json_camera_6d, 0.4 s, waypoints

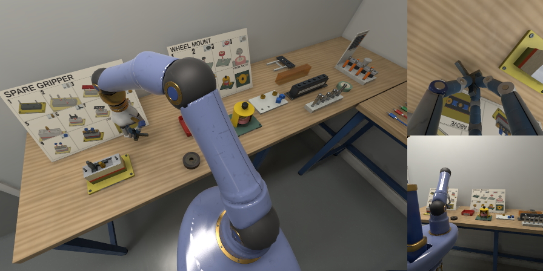R -283 -13 720, -1 57 82, -89 37 -27, 8, tips 0 -14 146, 8 4 146, -11 7 146. Base. Head -14 54. Camera 666, 0 -59 -81
{"arm": {"position": [-0.283, -0.013, 0.720], "rotation": [0.460, 0.728, -0.508, -0.888, 0.373, -0.268], "gripper": 0.008, "thumb": [0.000, -0.014, 0.146], "index": [0.008, 0.004, 0.146], "middle": [-0.011, 0.007, 0.146]}, "base": [0.000, 0.000, 0.000], "head": [-0.246, 0.943]}

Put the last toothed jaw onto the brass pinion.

{"arm": {"position": [-0.304, -0.006, 0.660], "rotation": [-0.382, 0.759, -0.527, -0.924, -0.327, 0.198], "gripper": 0.000, "thumb": [0.000, -0.003, 0.141], "index": [-0.003, -0.002, 0.139], "middle": [0.001, -0.003, 0.139]}, "base": [0.000, 0.000, 0.000], "head": [-0.245, 0.943]}
